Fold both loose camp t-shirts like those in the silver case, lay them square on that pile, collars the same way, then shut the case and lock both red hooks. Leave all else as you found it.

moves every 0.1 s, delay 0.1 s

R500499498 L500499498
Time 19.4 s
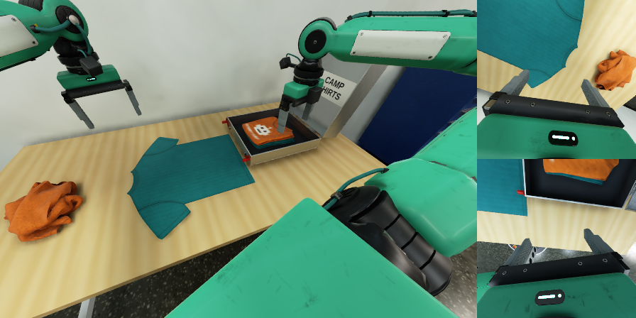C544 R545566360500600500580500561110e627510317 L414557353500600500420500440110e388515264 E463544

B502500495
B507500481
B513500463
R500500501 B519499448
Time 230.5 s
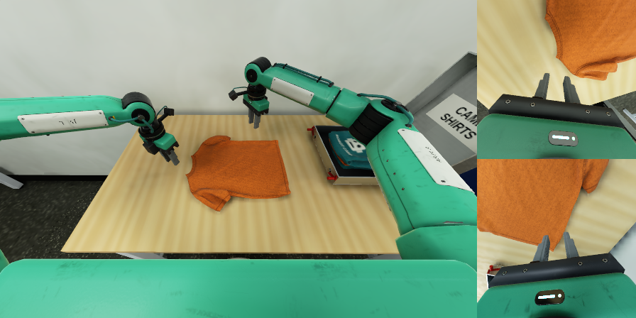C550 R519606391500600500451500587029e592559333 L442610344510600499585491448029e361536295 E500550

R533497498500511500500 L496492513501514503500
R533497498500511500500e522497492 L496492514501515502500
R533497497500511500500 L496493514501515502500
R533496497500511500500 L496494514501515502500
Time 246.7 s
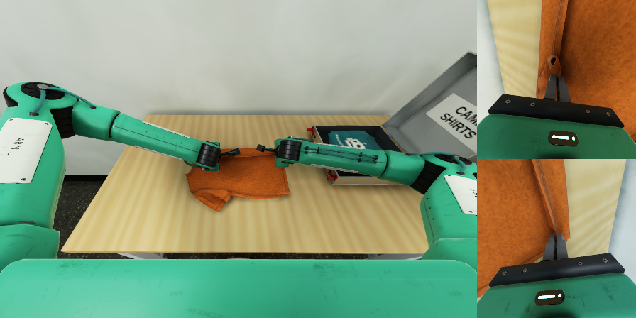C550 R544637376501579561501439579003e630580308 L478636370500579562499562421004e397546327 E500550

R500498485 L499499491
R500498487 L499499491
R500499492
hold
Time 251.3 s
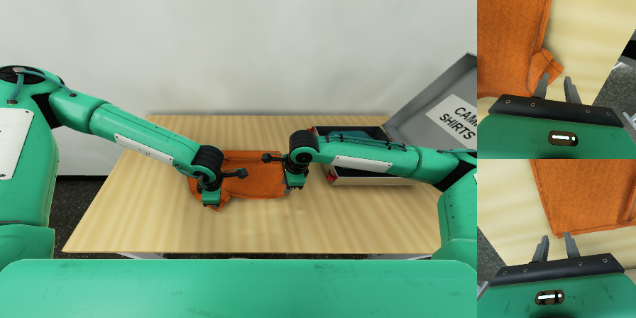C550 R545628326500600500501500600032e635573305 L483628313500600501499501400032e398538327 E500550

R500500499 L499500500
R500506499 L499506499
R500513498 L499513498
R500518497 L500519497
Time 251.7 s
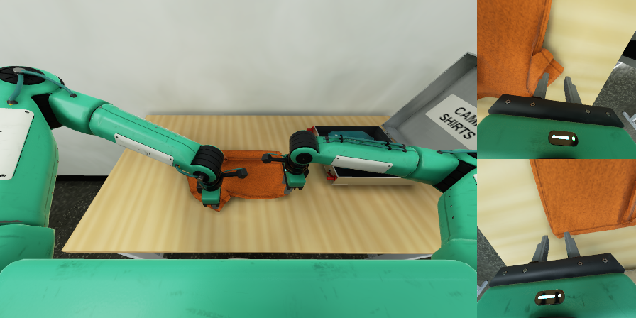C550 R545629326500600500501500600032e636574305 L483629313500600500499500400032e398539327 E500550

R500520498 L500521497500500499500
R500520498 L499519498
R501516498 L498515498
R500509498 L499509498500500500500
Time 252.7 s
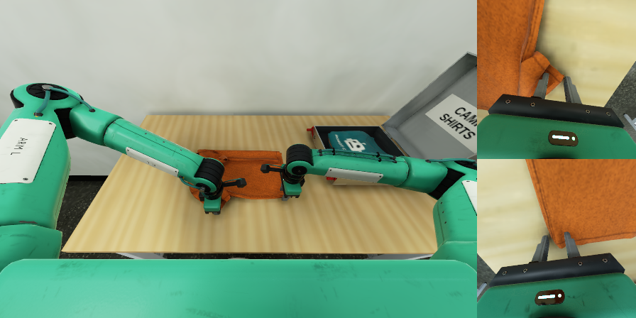C550 R546640325500600500501500600032e636579303 L482640312500600500499500400032e399547328 E500550

R500502499 L500502499
R500502499 L499502499
L499502499
L500502500
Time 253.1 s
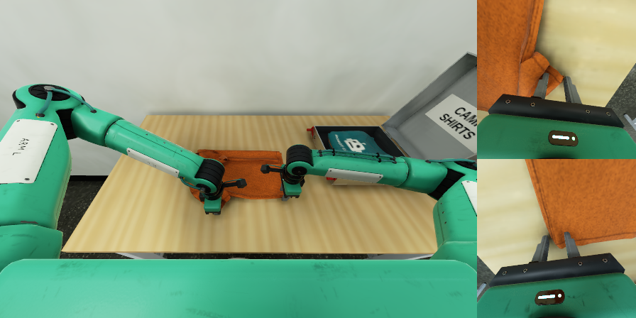C550 R546641325500600501501499600032e636579303 L483641312500600500499500400033e399548328 E500550

L500502500
R500501500499500500497 L500502500500500500495
R500502501 L499502501
R499502501499500500494 L499501501499500500493
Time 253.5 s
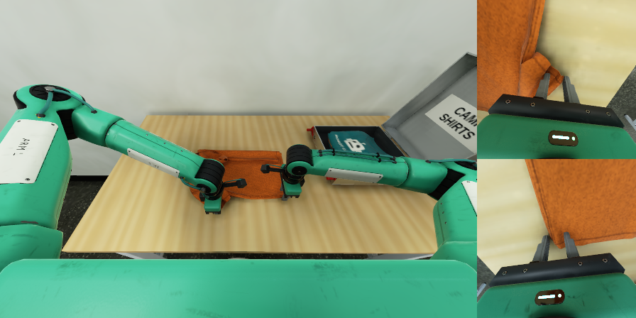C550 R546641326500600500501500600029e636579303 L483641312500600501499501400027e399548329 E500550

R500501501 L499501502
R500501501500500500492 L500502502500500500497
R500501502 L500502502
R500501502499500500496 L499501502500500500495
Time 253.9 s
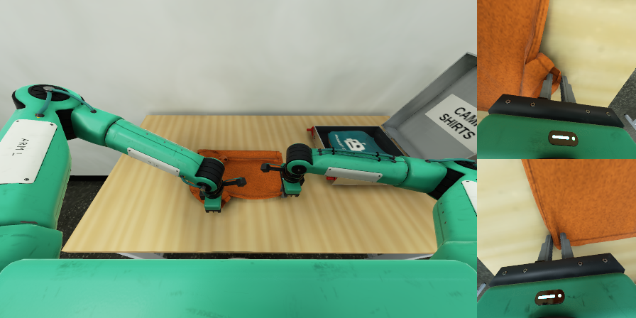C550 R546641327500600501501499600016e636579303 L483641313500600501499501400017e399548328 E500550

R500502502 L499501503
R500502502
hold
hold
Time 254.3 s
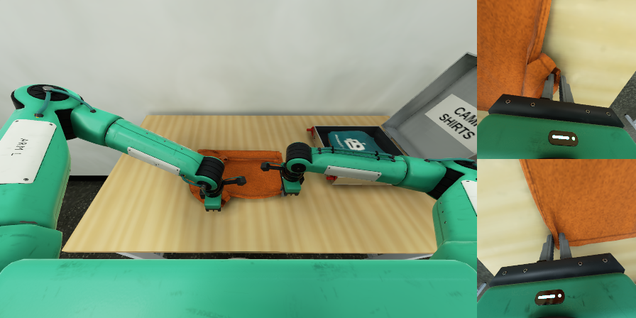C550 R546641328500600500501500600012e635579303 L483641314501600500499500400012e399548328 E500550

hold
R500502499500500500494 L500501500499500500494
R500502499500500500494 L500501500500500500494
hold
hold
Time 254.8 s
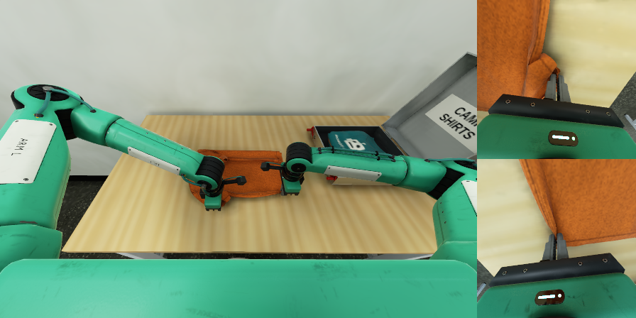C550 R546641328500600500500500600004e635579303 L483641315501600500499500400004e399548328 E500550

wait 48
R500500499 L498497499499500500500
R500498500 L497493499
R499495501498500499500 L496487500498500500500
R499492502497501499500 L495481501497500500500
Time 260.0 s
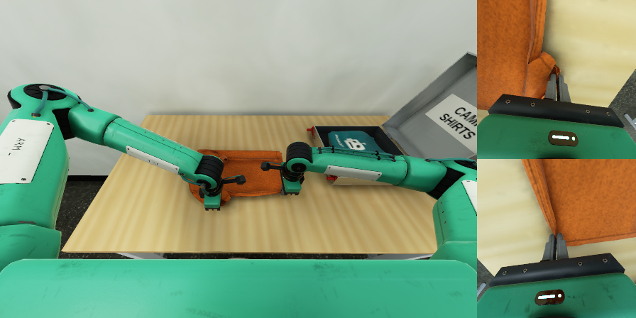C550 R546640328500600500500500600004e635579303 L482640314500600500499500400004e398547328 E500550

R499490503497501500500 L494477502497500500500
R500490503497500500500 L493476502497500501500
R500491505496500500500 L494476504496500501500
R499492506495500500500 L494477507495500500500
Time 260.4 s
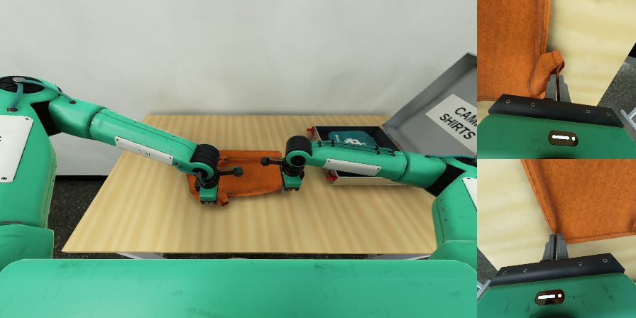C550 R546637329500600495501505600004e634577305 L480631316500600495499495400004e394542325 E500550

R499493507495500500500 L494478512494500500500
R500494507494500500500 L494479516494499500500
R501495508494500500500 L495480521494500500500
R501495509494500500500 L496482524493500500500e497493497
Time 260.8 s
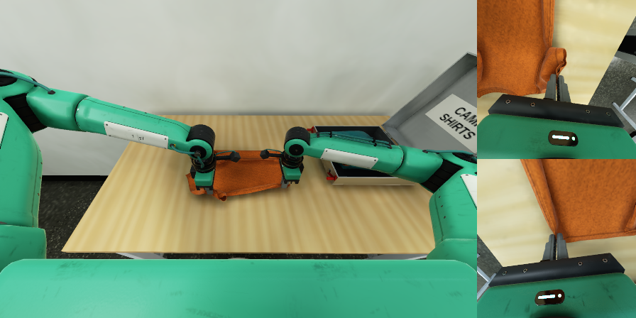C550 R546634332500599488501512599004e633576307 L477622321500599487500487401004e389538322 E500550

R500495509493500500500 L496485527493500500500
R500496509493500500500 L497487528493500500500
R500497509493500500500 L497492526493500500500
R500499508493500500500 L498497525493500500500
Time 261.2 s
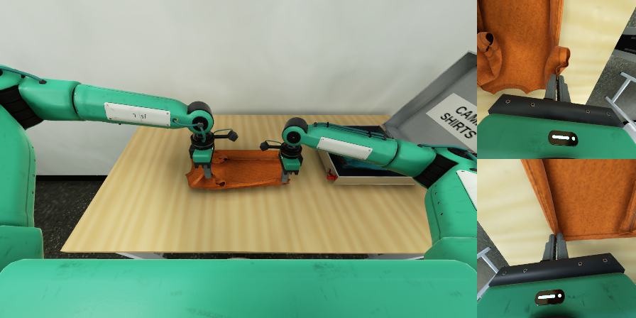C550 R546632337500597478501522597004e630575309 L476614332500597477499477403004e389535321 E500550

R500500508493500501500 L499502526493500500500
R501501508493500501500 L499506527493500500500
R501502508493500500500 L499509526493500500500
R500502508493500500500 L499510526493500500500
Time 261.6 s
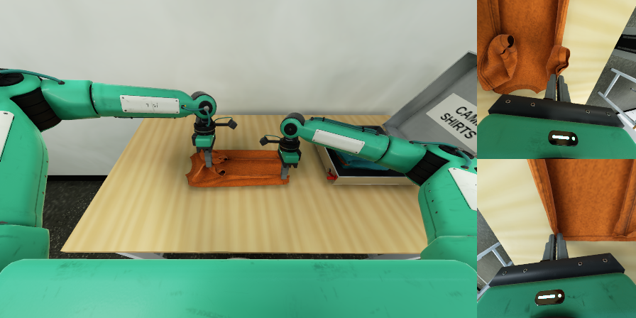C550 R546632341500594467501533594004e627576312 L475615344500594466500466406004e393539324 E500550

R500503507492500500500 L499512525493500501500
R500503507493501500500 L500514524493500501500
R500503506493500500500 L500515521493500500500e522513510
R500503506493500500500 L499516519493500500500e520515508
